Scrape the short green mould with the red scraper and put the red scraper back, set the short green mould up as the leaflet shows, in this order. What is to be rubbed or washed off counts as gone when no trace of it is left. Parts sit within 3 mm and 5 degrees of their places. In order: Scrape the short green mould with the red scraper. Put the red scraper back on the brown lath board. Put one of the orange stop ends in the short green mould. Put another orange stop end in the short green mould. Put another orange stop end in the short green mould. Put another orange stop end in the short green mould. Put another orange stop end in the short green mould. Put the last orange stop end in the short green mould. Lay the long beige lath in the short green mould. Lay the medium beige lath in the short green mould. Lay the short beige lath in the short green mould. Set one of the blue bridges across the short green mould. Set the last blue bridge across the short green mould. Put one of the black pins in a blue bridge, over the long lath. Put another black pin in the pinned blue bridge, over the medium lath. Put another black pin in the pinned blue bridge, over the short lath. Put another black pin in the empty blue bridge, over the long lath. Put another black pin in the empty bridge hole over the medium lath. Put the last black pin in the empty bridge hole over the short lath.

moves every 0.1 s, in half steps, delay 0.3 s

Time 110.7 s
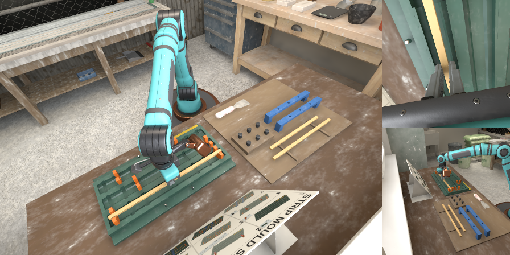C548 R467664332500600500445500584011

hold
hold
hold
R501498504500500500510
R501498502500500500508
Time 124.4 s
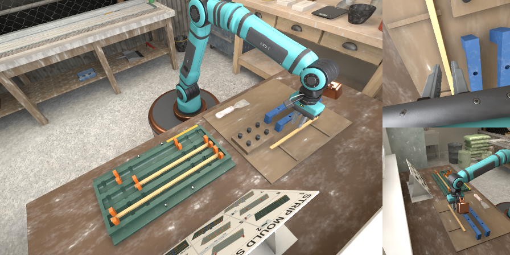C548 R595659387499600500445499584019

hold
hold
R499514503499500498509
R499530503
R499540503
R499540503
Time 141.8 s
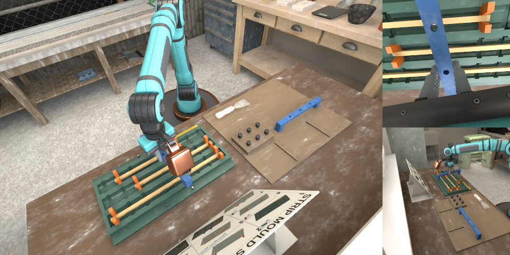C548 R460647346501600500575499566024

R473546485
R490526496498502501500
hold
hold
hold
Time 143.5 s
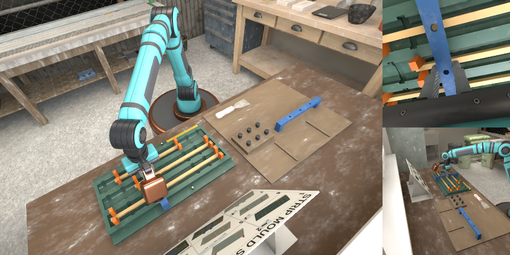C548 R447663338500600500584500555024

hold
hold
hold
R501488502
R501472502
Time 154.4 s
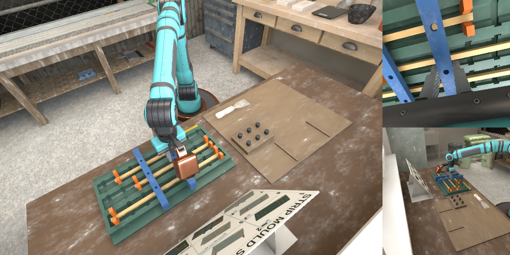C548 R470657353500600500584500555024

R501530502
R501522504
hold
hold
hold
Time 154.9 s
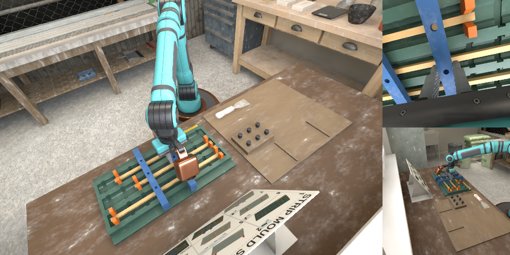C548 R470661353500600500584500555024

R499500503499500498516
hold
hold
hold
R501494502500500500500
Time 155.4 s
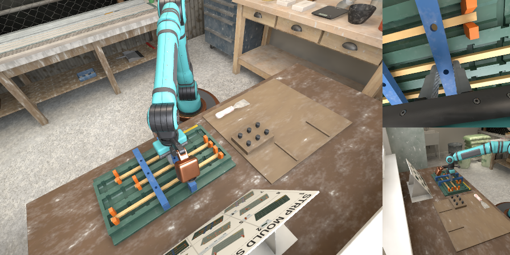C548 R470663353500600500583500555040

R501480502
R503462503
R524444512
R553434524
R589446540
R617464550
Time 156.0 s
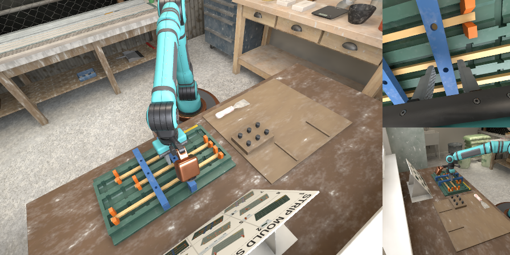C548 R470660353500600500583500555040

R633486557
R640498560
R643504561
R643504561
R643504561
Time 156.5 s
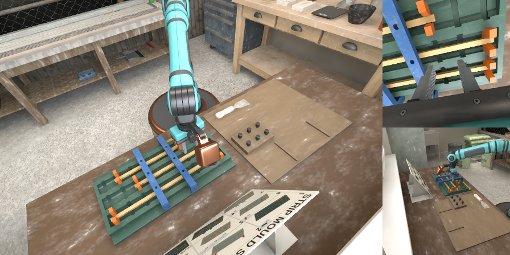C548 R488653361500600500583500555040

R643504561
R642506559
R637506557
R621504551
R600502544
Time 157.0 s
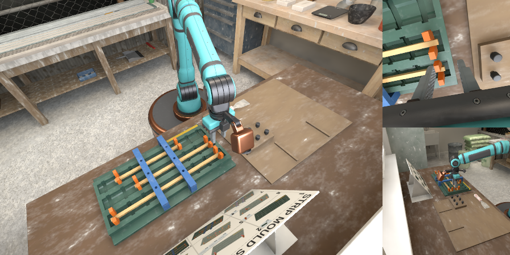C548 R516654372500600500583501555040

R566500530
hold
hold
hold
R501498504
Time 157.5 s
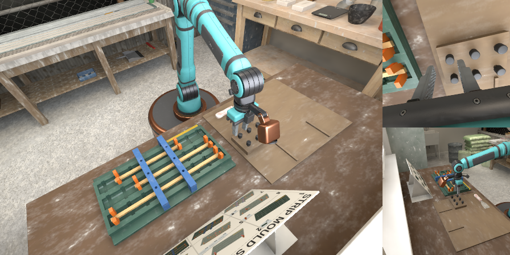C548 R536655380500600500583501555040

hold
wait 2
R500516504500500500494
R498534505
R499548507
R500548504
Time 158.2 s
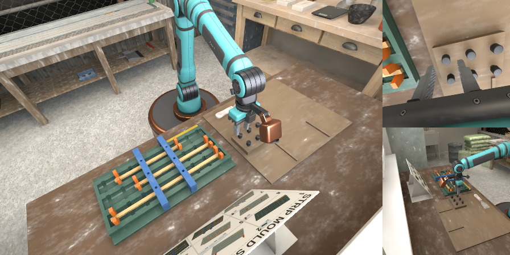C548 R537655381500600500583500555038

R500534504
hold
hold
hold
hold
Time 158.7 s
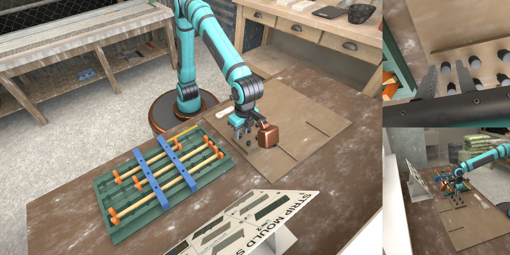C548 R537664381500600500583500555034

R501498502500500500466
hold
hold
hold
hold
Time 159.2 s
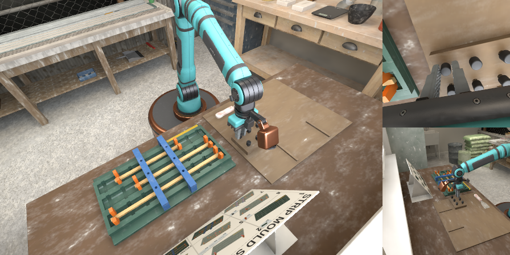C548 R537664381500600500583500555017

hold
R499494503
R499480503
R498460501
R492430497
R483410490
R451412470
R421426448
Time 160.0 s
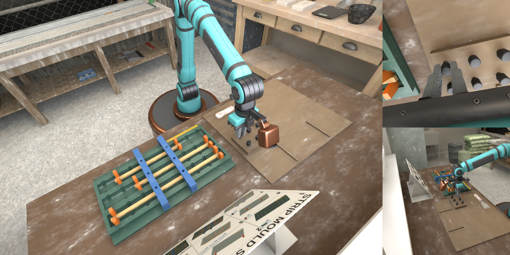C548 R537660381500600500583500555016

R394452428
R381472418
R376484416
R373490415
R373492415
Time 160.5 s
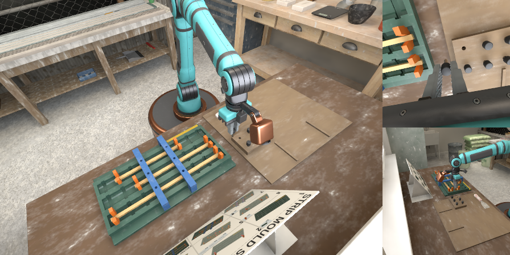C548 R523647371501600500584499555016

R373492415
R373492415
R373492415
R373492415
R373492415
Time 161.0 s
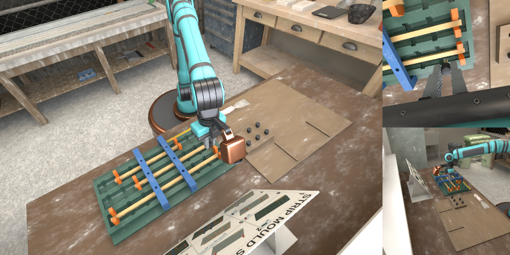C548 R499646354501600500584499555016

R373492415
R373492415
R374494417
R382502420
R400514434
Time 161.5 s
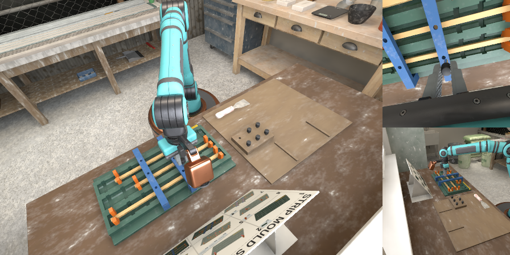C548 R475645337501600500583499555016

R424524451
R454520471
hold
R490502497
R496498501
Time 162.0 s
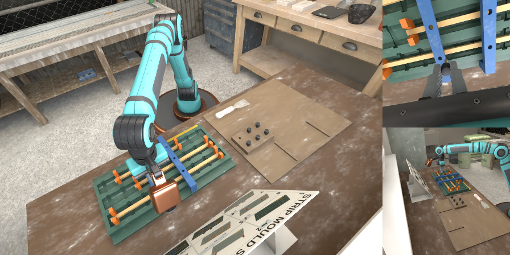C548 R458647325501600500584499555016

hold
hold
R499504503
R498512501
R498522501
R499526503
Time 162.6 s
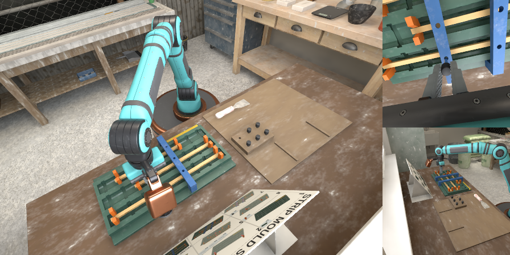C548 R456649324500600500583500555016

R499530503
R499530503
R499532503
R501530502
R501522502
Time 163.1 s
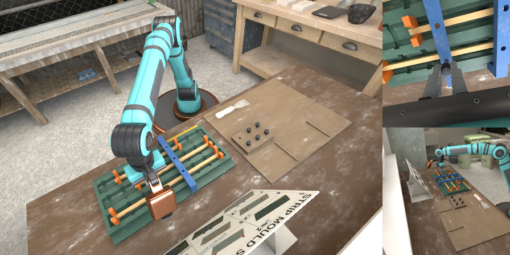C548 R456653324500600500583500555016

hold
hold
hold
R499500503500500500514
hold
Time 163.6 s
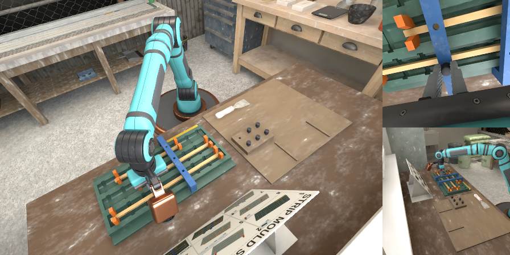C548 R456658324500600500583500555016

hold
hold
R499484503
R499468503
R515452511
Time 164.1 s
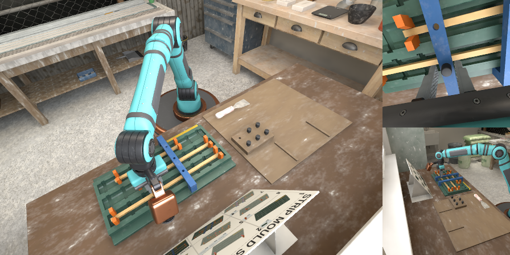C548 R456659324500600500583500555030

R542440524
R577446542
R607462558
R627482570
R636500575
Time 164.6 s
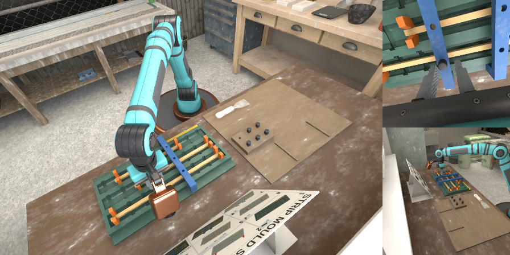C548 R460651326500600500583500555030

R639506578
R639508578
R641508577
R641508577
R641508577
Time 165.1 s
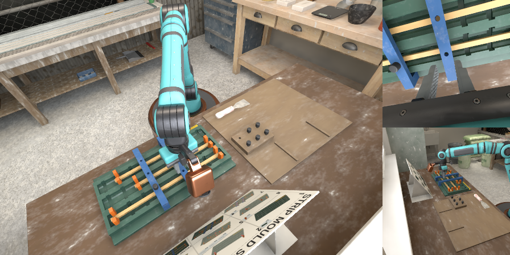C548 R485650339500600500583500555030

R641508577
R641510577
R641508577
R638508576
R637508574
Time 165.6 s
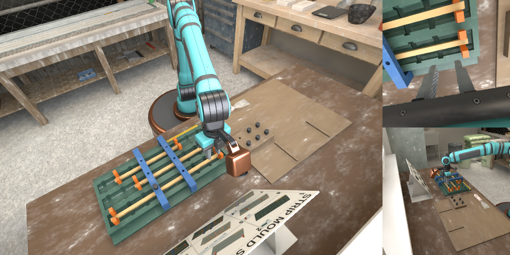C548 R512653354499600500583501555030

R627508570
R611506561
R581504547
R548502528
R523500514
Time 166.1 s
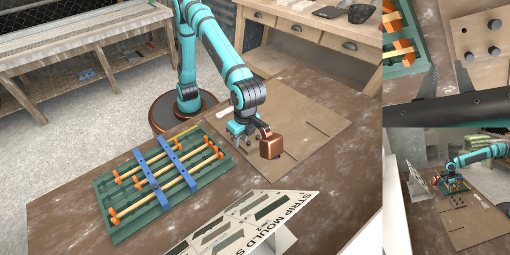C548 R536655366499600500583501555030

hold
hold
hold
R499496503
R499506503500500500504
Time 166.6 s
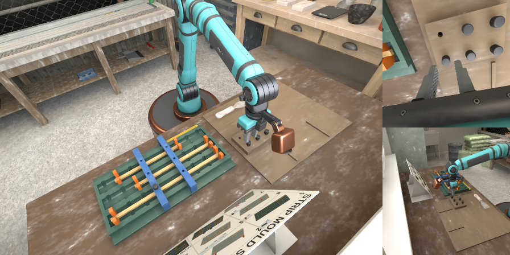C548 R544655371500600500583500555030

R499524503
R501542502
R500550500
R501542502
R499524503
R499510503
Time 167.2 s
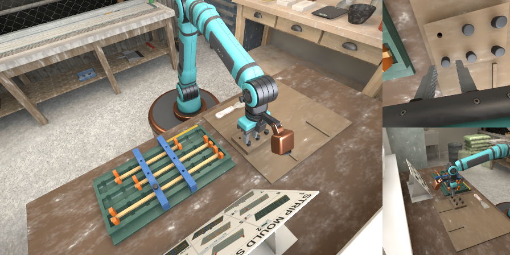C548 R544659371500600500583500555034

hold
hold
R499498503500500500466
hold
hold
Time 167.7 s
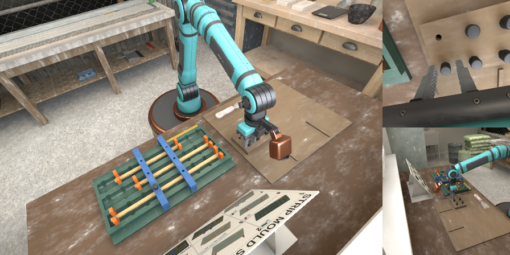C548 R544664371500600500583500555034

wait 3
R501494502
R501480502
R499458503
R489428500
R474406495
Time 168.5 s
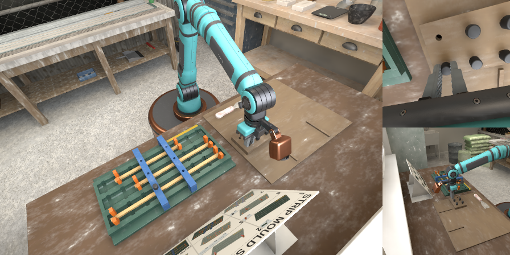C548 R544664371500600500583500555016

R439410481
R404428470
R374456460
R357474456
R352484454
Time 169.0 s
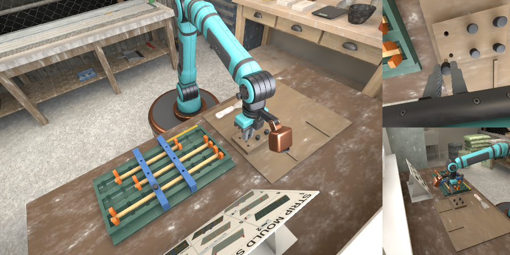C548 R537650368500600500583500555016

R350488452
R350490452
R350492452
R350492452
R350492452
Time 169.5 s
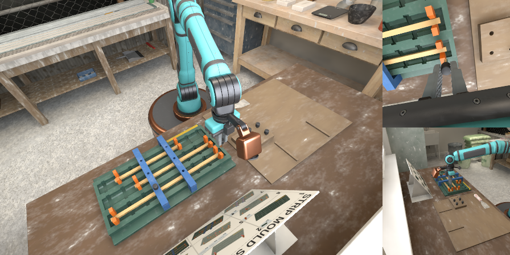C548 R510646359501600500584499555016

R350492452
R350492452
R350492452
R350494452
R352496454
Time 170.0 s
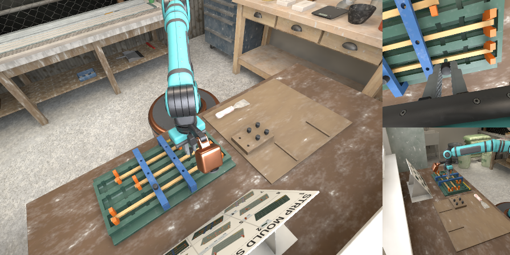C548 R481645349501600500584499555016

R359502455
R382514463
R409522472
R445522486
hold
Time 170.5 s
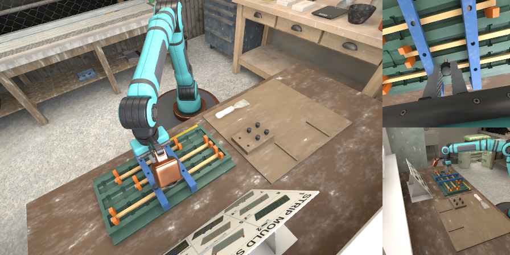C548 R456645341501600500583499555016

hold
hold
hold
R498504501
R496512501
R496522501
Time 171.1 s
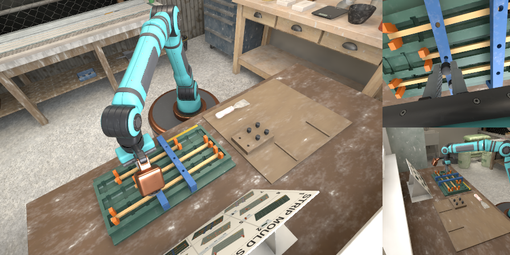C548 R447649338500600500583500555016

R498528501
R499530503
R501534502
R501544502
R501550502
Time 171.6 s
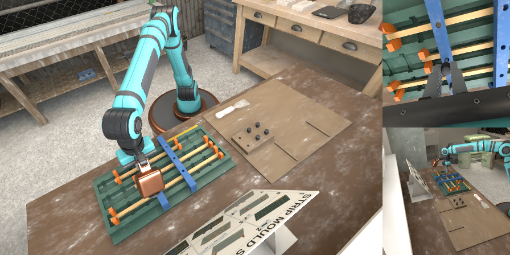C548 R446651337500600500583500555016

R501542502
hold
hold
hold
hold
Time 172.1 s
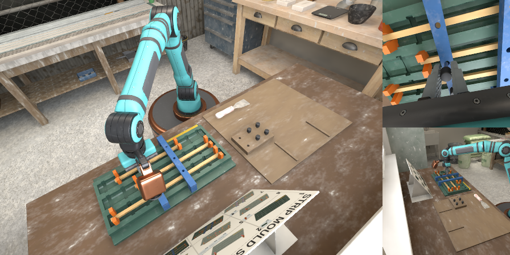C548 R446656337500600500583500555017

R500508504
R500502504
R500496504
R500492504
R501490504
R502490506
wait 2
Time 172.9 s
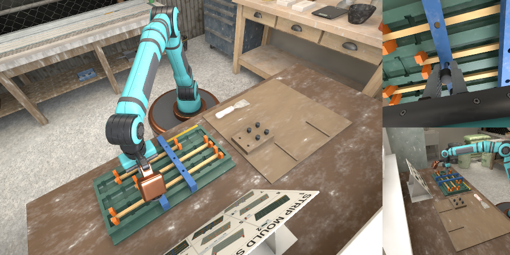C548 R446656337500600500583500555017

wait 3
R501500502
R501504502
R501508502
R501512502
R499512503
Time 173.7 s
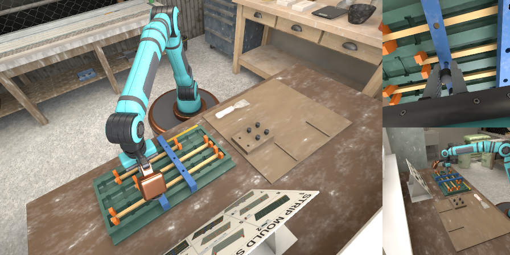C548 R447656338500600500583500555017

R499510503
hold
hold
hold
hold
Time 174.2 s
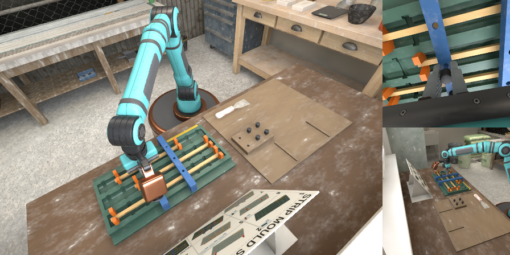C548 R447658338500600500583500555017

R501496502500500500510
R501496502500500500506
hold
hold
hold
hold
